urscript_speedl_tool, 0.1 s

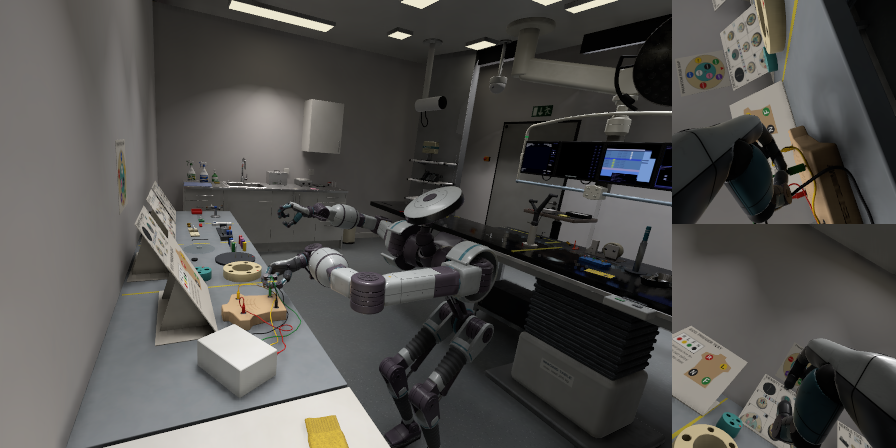R -257 404 1729, -69 60 -40, -51 -80 -31, 9, tips 24 37 133, 26 80 135, 9 55 93. L -220 574 1275, -26 37 -89, 96 2 -28, 0, tips 23 -48 134, 27 -67 136, 9 -55 80. Base. Camera 663, 2 22 97, 100 -9 0

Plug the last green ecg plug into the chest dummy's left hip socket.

speedl(in_tool([0.000, 0.000, 0.000, 0.00, 0.00, 0.00]), a=5) # right
rq_move(234) # right
set_thumb([0.000, 0.000, 0.000]) # right
set_index([0.000, 0.000, 0.000]) # right
set_middle([0.000, 0.000, 0.000]) # right
speedl(in_tool([0.027, 0.005, 0.000, 0.00, 0.00, 0.00]), a=5) # left
rq_move(255) # left
set_thumb([0.000, 0.000, 0.000]) # left
set_index([0.000, 0.000, 0.000]) # left
set_middle([0.000, -0.003, 0.012]) # left
set_base([0.000, 0.000, 0.00])
